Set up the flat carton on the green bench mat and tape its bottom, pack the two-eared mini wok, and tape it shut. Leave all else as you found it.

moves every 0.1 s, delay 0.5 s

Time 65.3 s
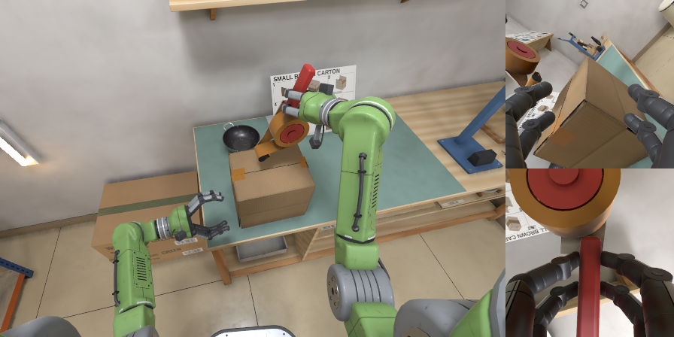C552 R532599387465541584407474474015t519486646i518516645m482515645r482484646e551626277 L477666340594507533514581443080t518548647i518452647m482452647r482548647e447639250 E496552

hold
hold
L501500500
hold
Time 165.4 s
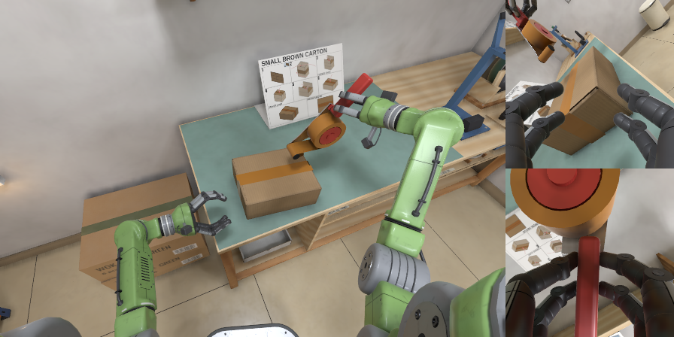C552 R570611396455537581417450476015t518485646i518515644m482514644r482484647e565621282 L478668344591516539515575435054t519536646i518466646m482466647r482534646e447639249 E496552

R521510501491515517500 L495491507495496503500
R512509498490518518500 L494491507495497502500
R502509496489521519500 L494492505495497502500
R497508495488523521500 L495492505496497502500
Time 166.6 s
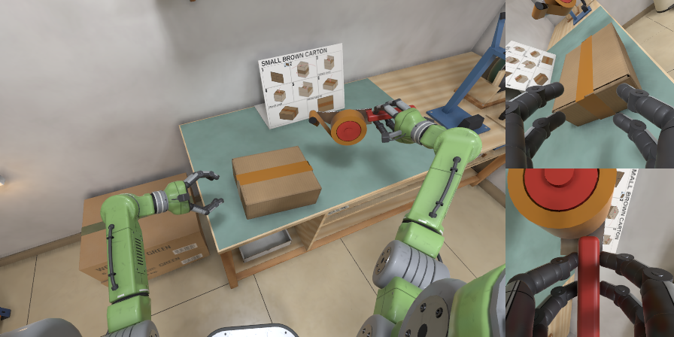C552 R601625400482540590475410536015t518484646i518515644m482515645r482484646e572619282 L472657355581536546518560422055t519536646i518465646m482465647r482535646e447635252 E496552

R497508495488524522500 L496492505495497502500
R497507496488524522500 L496493505495498502500
R497506496488524522500 L496493506496498502500
R497507495488524522500 L495493506496497503500
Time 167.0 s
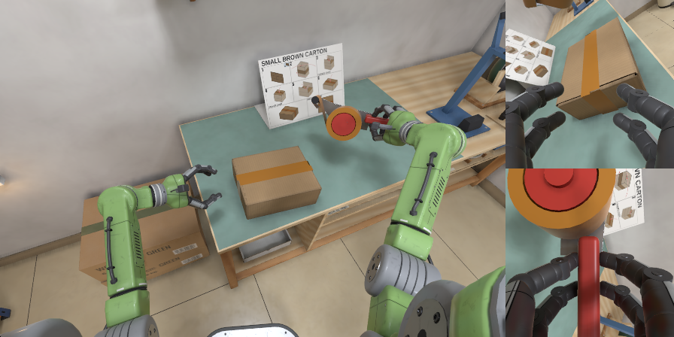C552 R600629398498553585517416552015t518484646i518515644m482515645r482484646e566618279 L471655357578541547520555419055t519536646i518465646m482465647r482535646e446633254 E496552

R498507495489523522500 L495492505496497502500
R498507496489523522500 L496492505496497502500
R498507496488524522500 L496492505496497502500
R498507496488524522500 L496492506495497502500
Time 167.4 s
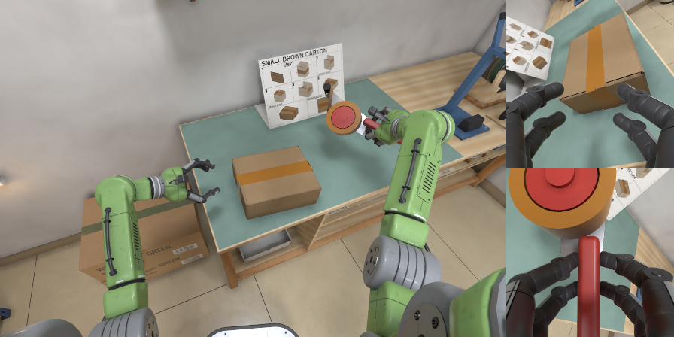C552 R599634397507568573558437552015t518484646i518515644m482515645r482484646e564613282 L469652360575547547521550416055t519536646i518465646m482465647r482535646e445631257 E496552

R498507496489524522500 L496493506495497502500
R499506495490522520500 L496492505496498502500
R499502496494514513500e507493511 L498495502498499502500
R499499497
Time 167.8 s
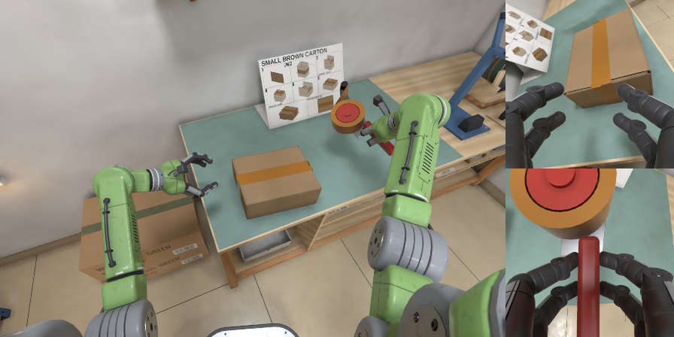C552 R598638395507581558587467536015t518485646i518515645m482515645r482484646e565605288 L467649363571552547523546414055t519536646i518465646m482465647r482535646e445629260 E496552

Ri500455466r500546467 L499499498
hold
hold
hold
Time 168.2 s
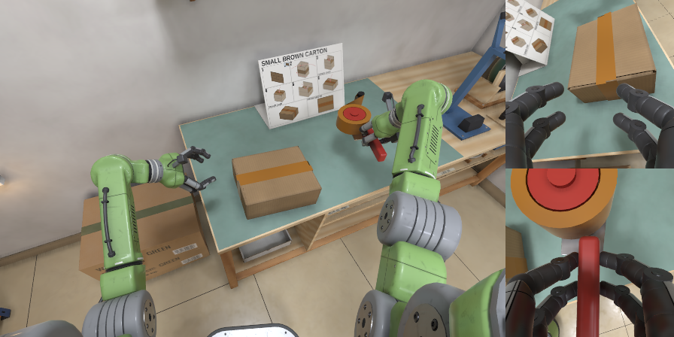C552 R598642393498591542600498508015t518485646i518515645m482515645r482484646e569597295 L466647366568557546525541412055t519536646i518465646m482465647r482535646e444627263 E496552

B500499501
R499498499502500501500 B502494502
B504487504
R501498499 B507480506
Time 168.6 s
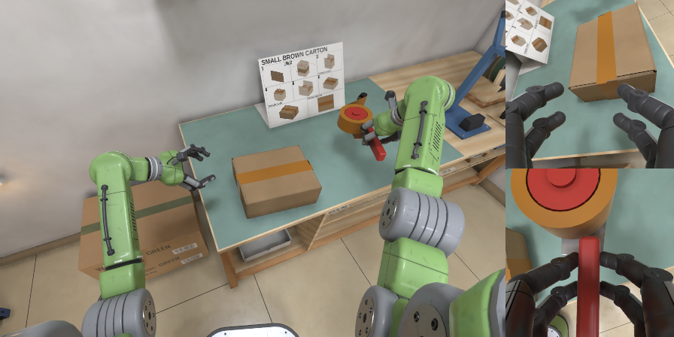C552 R598641393497591541600500506015t518485646i518515645m482515645r482484646e570595297 L466645366568557546525541412055t519536646i518465646m482465647r482535646e444626264 E496552

B509474508
B511467509
B513461511
B515456513
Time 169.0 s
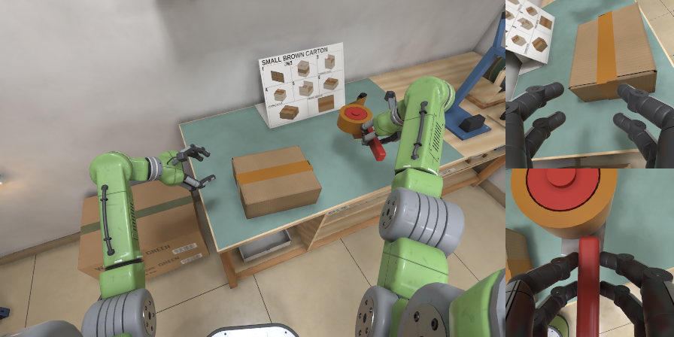C552 R598641393497591542600500507015t518485646i518515645m482515645r482484646e570596297 L466645366568557546525541412055t519536646i518465646m482465647r482535646e444626264 E496552

B517451516
R501498499 B519447517
B520442518
B521438518
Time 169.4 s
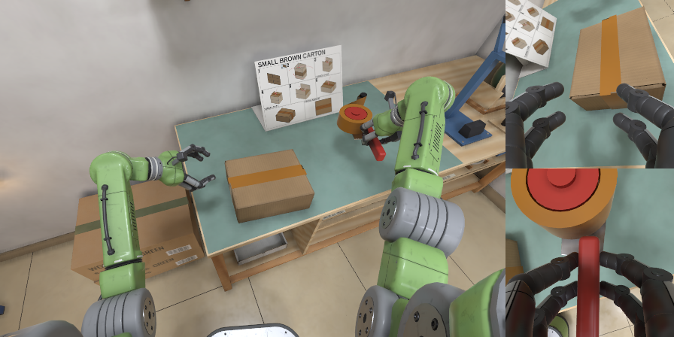C552 R598641393497591542600501507015t518485646i518515645m482515645r482484646e569596296 L466646366568557546525541412055t519536646i518465646m482465647r482535646e443626264 E496552

B522435519
B524434520
L500499499 B524432521
B524431522
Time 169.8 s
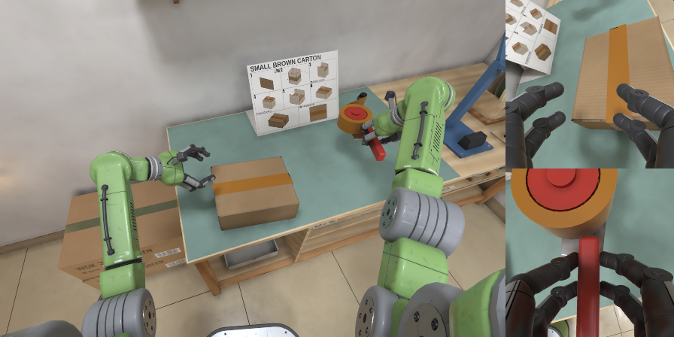C552 R598641393497591542600501507015t518485646i518515645m482515645r482484646e568596295 L466645366568557546525541412055t519536646i518465646m482465647r482535646e442626264 E496552

B524430522
B524431521
B524432520
Rt501534478i500455465m500459474r500546468 Le501492498 B523435520
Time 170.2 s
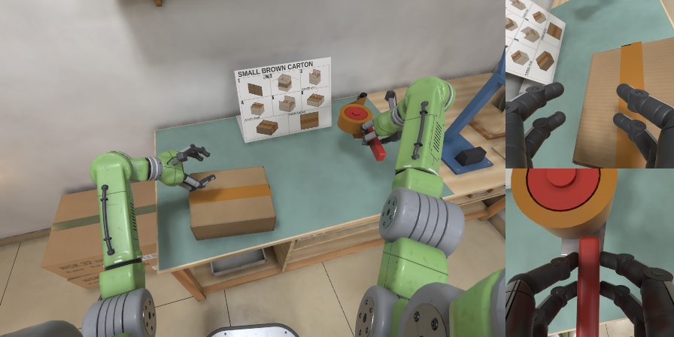C552 R597641393496591542600501507015t518485646i518515645m482515645r482484646e567596295 L466645366568557546525541412055t519536646i518465646m482465647r482535646e440626263 E496552

Le500492500 B522437519
B520441518
B519444517
B518448516
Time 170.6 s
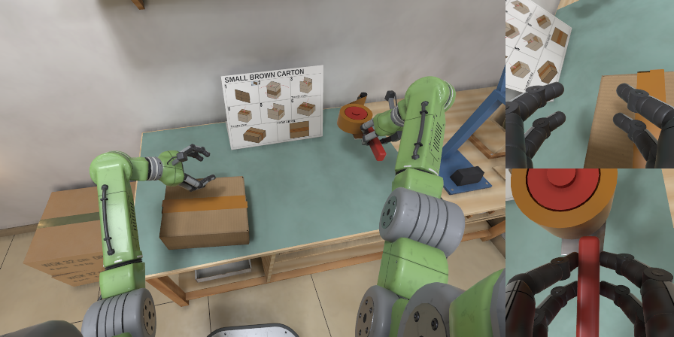C552 R597642393496591542600501507015t518485646i518515645m482515645r482484646e567595295 L466645366568557546525541412055t519536646i518465646m482465647r482535646e440626263 E496552

B517453514
B514459512
B512465511
B510471509
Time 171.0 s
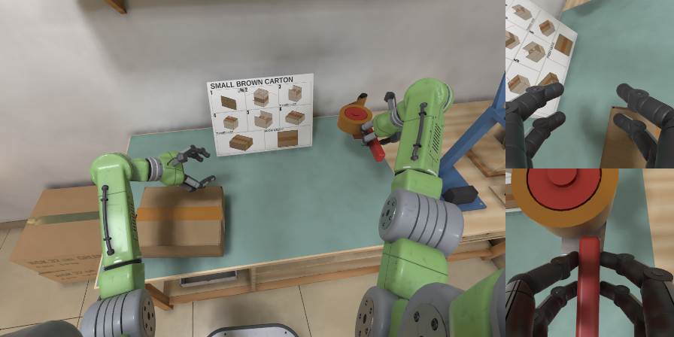C552 R597643393496591542600501507015t519485646i518516645m482515645r482484646e567596295 L465647366568557546525541412055t519536646i518465646m482465647r482535646e441625263 E496552

B508478507
B505484505
B503491503
hold
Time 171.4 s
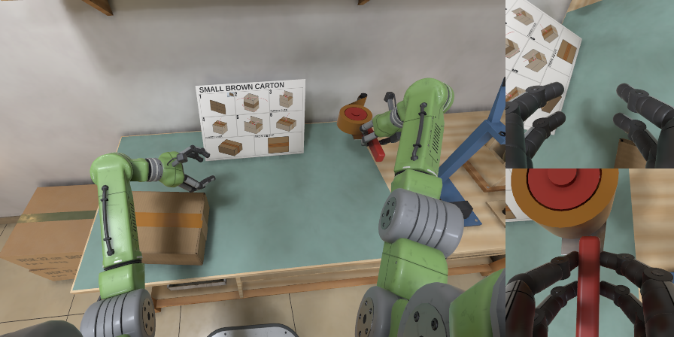C552 R597643393496591541600501507015t519485646i518516645m482515645r482484646e567596295 L465647365567558546525541412055t519536646i518465646m482465647r482535646e441625263 E496552

hold
hold
R499520500502499500500
R501543503
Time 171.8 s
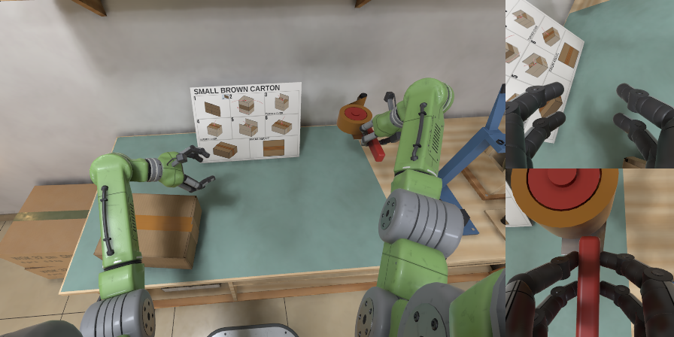C552 R597643393496591542600501507015t519485646i518516645m482515645r482484646e568596296 L465646365567558546525541412055t519536646i518465646m482465647r482535646e443625263 E496552

R501557504501498500500
R501553505
R500553504502498500500
R499551504502498499500t499534479i500454464r500546469
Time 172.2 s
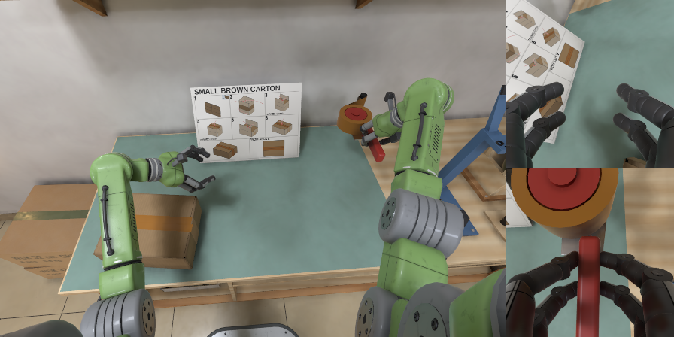C552 R598642393497591542600501507015t519485646i518516645m482515645r482484646e570596296 L466646366568557546525541412055t519536646i518465646m482465647r482535646e444625264 E496552

R499544503
R499536503
R499526504e502512508 Le500499502
R499520505
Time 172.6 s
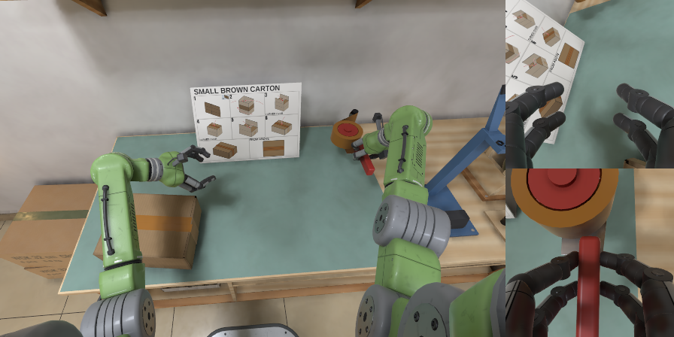C552 R598666395495591541600501509015t519485646i518516645m482515645r482484646e570604298 L466647366568557546525541412055t519536646i518465646m482465647r482535646e444625263 E496552

R499515505
R499513504
R498508502502499500500
Re500505501 Le500499502
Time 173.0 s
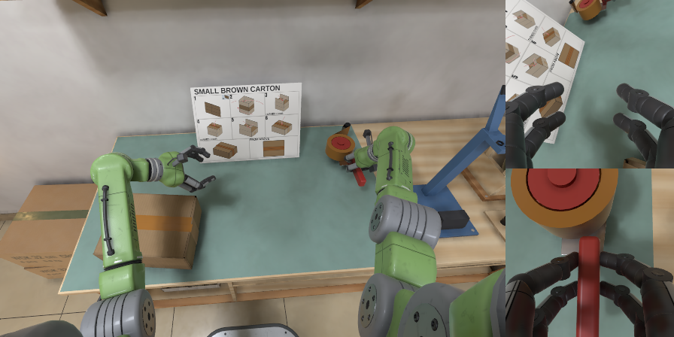C552 R598684397495591541599500511015t518485646i518516645m482515645r482484646e571609301 L466646366568557546525541412055t519536646i518465646m482465647r482535646e444625263 E496552

hold
hold
hold
hold
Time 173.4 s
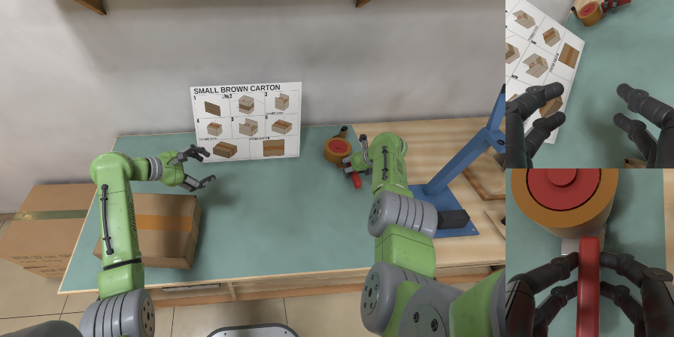C552 R598691400496591542599500511015t518485646i518516644m482515645r482484646e572610305 L466646366568557546525541412055t519536646i518465646m482465647r482535646e444624263 E496552

hold
R500497499
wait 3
R500499499500501500500t500519491i500472485m500477490r500526488
Rt500499500i500499500m500499500r500501500
Ri500501500m500501500r500499500
Rt500499500i500501500m500501500r500499500
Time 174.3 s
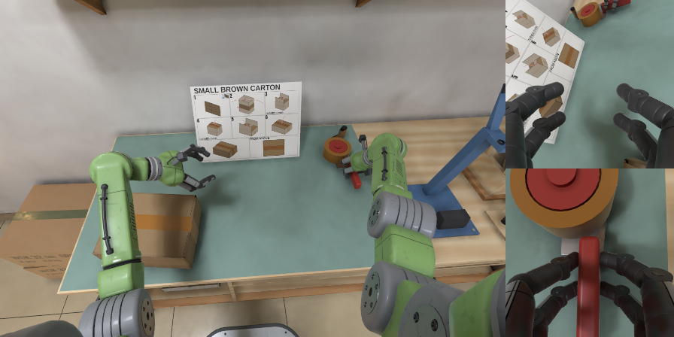C552 R598690400495591542599500511015t518485646i518516645m482515645r482484646e572611305 L466646366568557546525541412055t519536646i518465646m482465647r482535646e444624263 E496552

Rt500499499i500501499m500501499r500499499
Rt500498500i500501500m500501500r500499500
Rt500491500i500509500m500509500r500491499
Rt500489500i500515501m500513501r500488500
Ri500511501m500510501r500490500
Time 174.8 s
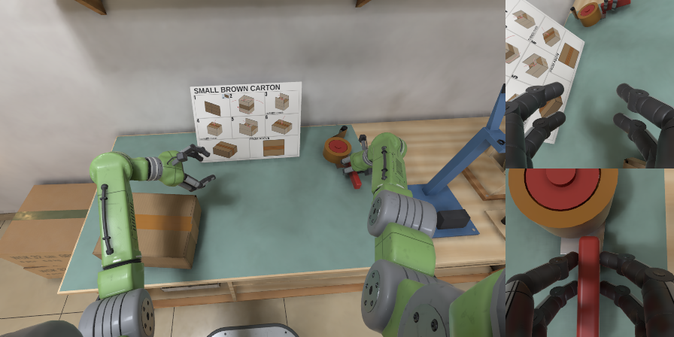C552 R598691400496591542599500511019t518483647i518518645m482517645r482482647e573611305 L466645366568557546525541412055t519536646i518465646m482465647r482535646e444624264 E496552

Ri500504501r500495500
Rt500498500
hold
hold
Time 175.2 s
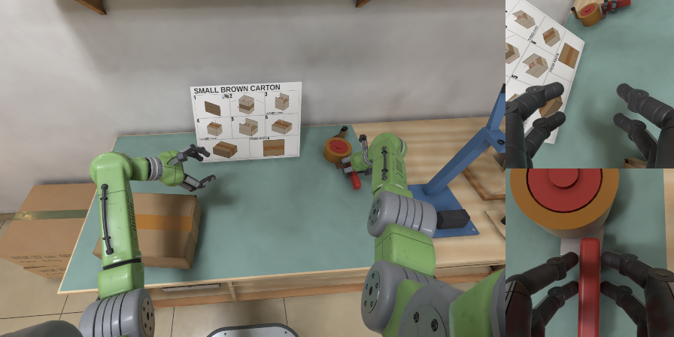C552 R598690400496591542599500511025t518480646i518521645m482519645r482479647e573611305 L466646366568557546525541412055t519536646i518465646m482465647r482535646e444624264 E496552

Rm500501500
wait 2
R500481492500501500500 L496496499
R499464485500502500500 L492493498
R496456480501500501500e492502474 L489491498
